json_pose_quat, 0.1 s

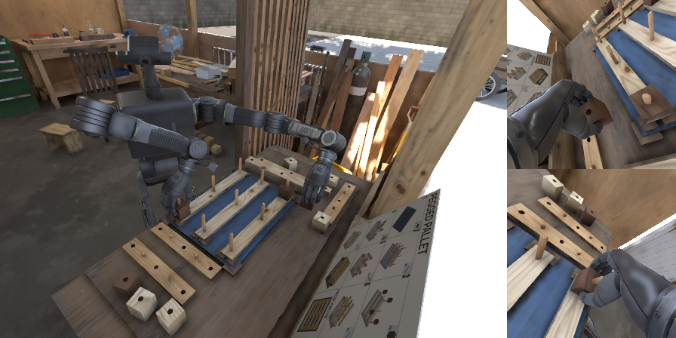R 419 -23 93, 0 0 -100, 45 -90 0, 49, tips 16 14 125, 20 78 126, 4 78 125, -13 78 122, -27 75 109. L 593 420 121, 0 0 -100, -48 88 0, 45, tips 15 -17 124, 21 -77 125, 4 -77 125, -12 -76 122, -28 -73 109. Base. Camera 1091 -125 726, -70 41 -58, 47 88 5
{"right": {"position": [0.419, -0.023, 0.093], "rotation": [0.001, 0.973, 0.229, -0.002], "gripper": 0.049, "thumb": [0.016, 0.014, 0.125], "index": [0.020, 0.078, 0.126], "middle": [0.004, 0.078, 0.125], "ring": [-0.013, 0.078, 0.122], "little": [-0.027, 0.075, 0.109]}, "left": {"position": [0.593, 0.420, 0.121], "rotation": [0.002, 0.250, -0.968, 0.000], "gripper": 0.045, "thumb": [0.015, -0.017, 0.124], "index": [0.021, -0.077, 0.125], "middle": [0.004, -0.077, 0.125], "ring": [-0.012, -0.076, 0.122], "little": [-0.028, -0.073, 0.109]}, "base": [0.000, 0.000, 0.000]}

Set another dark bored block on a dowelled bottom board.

{"right": {"position": [0.418, -0.024, 0.104], "gripper": 0.055, "thumb": [0.016, 0.010, 0.125], "index": [0.020, 0.082, 0.126], "middle": [0.004, 0.082, 0.125], "ring": [-0.013, 0.082, 0.122], "little": [-0.027, 0.080, 0.109]}, "left": {"position": [0.593, 0.419, 0.169], "gripper": 0.030, "thumb": [0.016, -0.039, 0.119], "index": [0.021, -0.065, 0.123], "middle": [0.004, -0.071, 0.124], "ring": [-0.013, -0.073, 0.121], "little": [-0.027, -0.073, 0.109]}}
